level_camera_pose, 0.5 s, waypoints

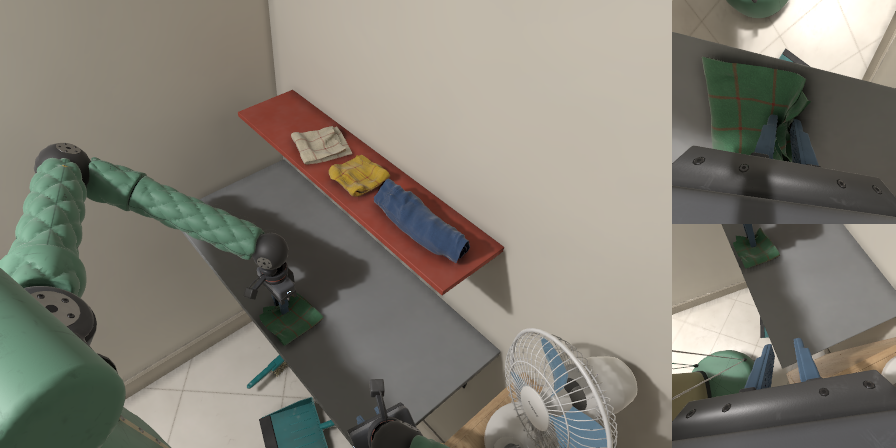R 68 990 425, -15 79 59, 90 -15 42, 29. L -146 1150 797, 6 100 -7, -62 9 78, 20. Base. Camera 1164, 0 72 69, 100 0 0
R517747356485579559590485542029 L464787449506600493438509578020 B500500500

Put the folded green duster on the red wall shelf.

L464788448506599491438510578006
